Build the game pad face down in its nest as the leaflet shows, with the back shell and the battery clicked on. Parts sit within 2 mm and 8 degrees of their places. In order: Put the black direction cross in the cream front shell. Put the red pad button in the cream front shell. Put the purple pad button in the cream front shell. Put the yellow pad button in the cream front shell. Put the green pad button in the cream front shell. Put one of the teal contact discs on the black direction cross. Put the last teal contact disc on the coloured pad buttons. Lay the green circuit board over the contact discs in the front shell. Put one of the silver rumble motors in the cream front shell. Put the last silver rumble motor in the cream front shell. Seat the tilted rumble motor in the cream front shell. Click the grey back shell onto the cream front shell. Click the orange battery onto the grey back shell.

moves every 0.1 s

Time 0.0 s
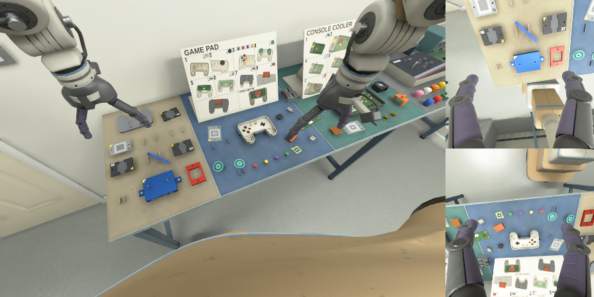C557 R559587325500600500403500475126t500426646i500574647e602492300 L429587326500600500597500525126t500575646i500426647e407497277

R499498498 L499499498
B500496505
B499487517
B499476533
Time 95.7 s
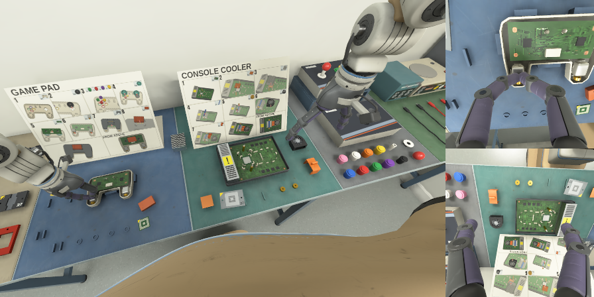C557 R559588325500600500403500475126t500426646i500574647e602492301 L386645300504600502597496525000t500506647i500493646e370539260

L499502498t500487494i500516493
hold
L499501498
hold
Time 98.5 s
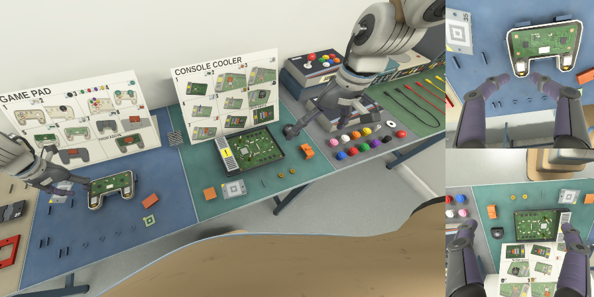C557 R559587324500600500403500475126t500426646i500574647e602492304 L386631300504600501597496525030t500524646i500477647e369531256

B481537454
B479542449
B478546444
B477548442
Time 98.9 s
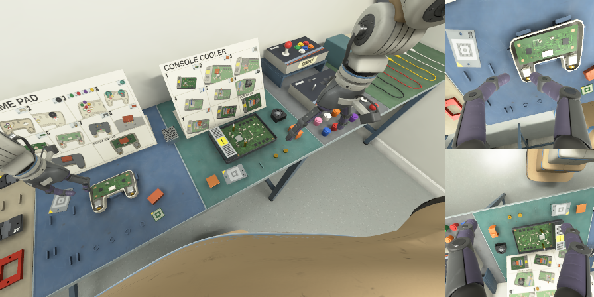C557 R559587325500600500403500475126t500426646i500574647e602492305 L386631300504600501597496525030t500524646i500477647e369531255

B476551439
B475553436
L500499499 B474556433
B474555434
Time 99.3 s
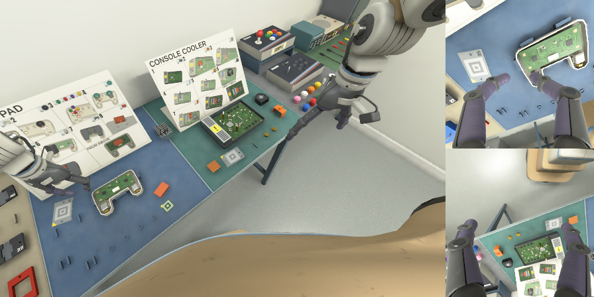C557 R559588325500600500403500475126t500426646i500574647e602492306 L386631300504600501597496525030t500524646i500477647e370531255

B473557431
B474555433
B475554435
B475555433
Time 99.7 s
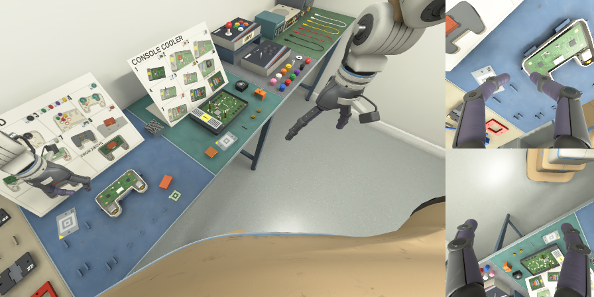C557 R558588325500600500403500475126t500426646i500574647e602492306 L386631300504600501597496525030t500524646i500477647e370531256

B476552437
B476549441
B477547443
B479543448
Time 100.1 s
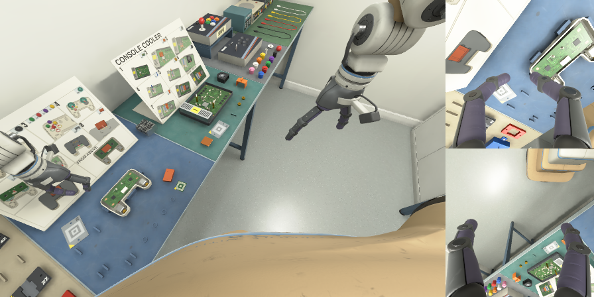C557 R559587325500600500403500475126t500426646i500574647e603492305 L386631300504600501597496525030t500524646i500477647e370531257

B481540452
B482536456
B485531462
B487527468
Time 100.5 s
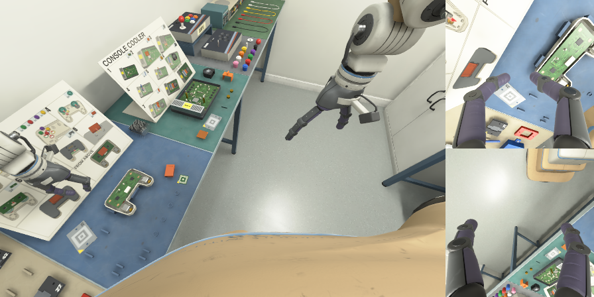C557 R559587325500600500403500475126t500426646i500574647e603492304 L386631300504600501597496525030t500524646i500477647e369531257

B489521474
B491516480
B495510487
B498505494
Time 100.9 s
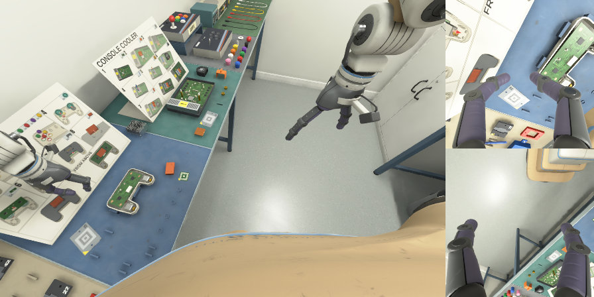C557 R559587325500600500403500475126t500426646i500574647e603492302 L386631300504600501597496525030t500524646i500477647e369531257

hold
hold
hold
hold
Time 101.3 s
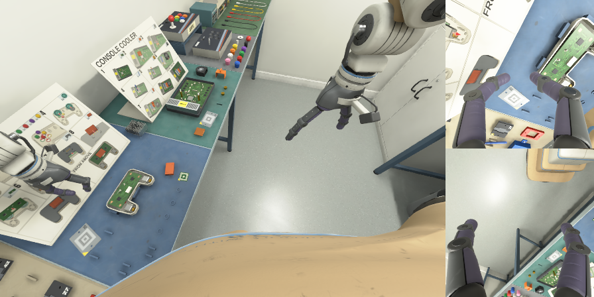C557 R559587325500600500403500475126t500426646i500574647e602492301 L386631300504600501597496525030t500524646i500477647e368531256

hold
hold
hold
L500502481500494500500t500508500i500492500
L499505462500486500500t500520500i500480500
